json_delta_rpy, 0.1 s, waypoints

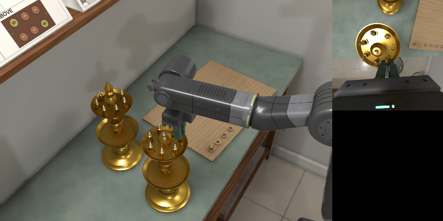R 567 -95 1119, 0 0 -100, -18 -98 0, 12. Base. Camera 346 550 1912, 26 -65 -72, -94 -34 -4

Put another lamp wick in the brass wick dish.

{"arm": {"position": {"x": -0.1, "y": 1.1, "z": -13.7}, "rotation": {"roll": 0.0, "pitch": 0.0, "yaw": -0.1}, "grip": 0.00}, "base": {"forward": 0.1, "left": -0.7, "turn_left": 0.0}}
